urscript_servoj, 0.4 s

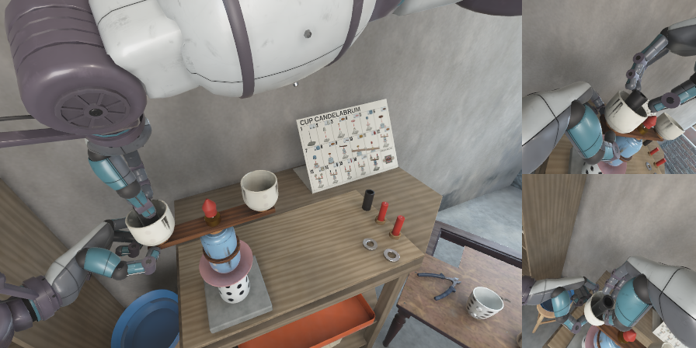R joints 125 11 -104 90 73 -76 89, 748 162 401, 0 2 -100, 100 -10 0, 30, tips 14 30 152, 35 80 154, 9 82 154. L joints 46 29 -9 88 92 -71 22, 749 166 290, -25 -90 -37, -96 27 -1, 19, tips 25 -30 134, 26 -84 135, 9 -55 78. Torso joints 534. Camera 374 142 652, 69 -41 -59, -57 -82 -10
servoj([2.1792, 0.1880, -1.8157, 1.5676, 1.2656, -1.3200, 1.5510]) # right
rq_move(191) # right
set_thumb([0.014, 0.030, 0.152]) # right
set_index([0.035, 0.080, 0.154]) # right
set_middle([0.009, 0.082, 0.154]) # right
servoj([0.8106, 0.5056, -0.1550, 1.5430, 1.6135, -1.2451, 0.3845]) # left
rq_move(213) # left
set_thumb([0.025, -0.030, 0.134]) # left
set_index([0.026, -0.084, 0.135]) # left
set_middle([0.009, -0.055, 0.078]) # left
set_torso([0.534])

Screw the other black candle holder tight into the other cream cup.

servoj([2.1881, 0.3121, -1.8073, 1.6199, 1.2729, -1.2517, 1.3952]) # right
rq_move(169) # right
set_thumb([0.021, 0.028, 0.153]) # right
set_index([0.034, 0.088, 0.154]) # right
set_middle([0.009, 0.089, 0.155]) # right
servoj([0.8092, 0.5037, -0.1573, 1.5385, 1.6120, -1.2441, 0.3821]) # left
rq_move(245) # left
set_thumb([0.026, -0.040, 0.131]) # left
set_index([0.028, -0.073, 0.131]) # left
set_torso([0.535])
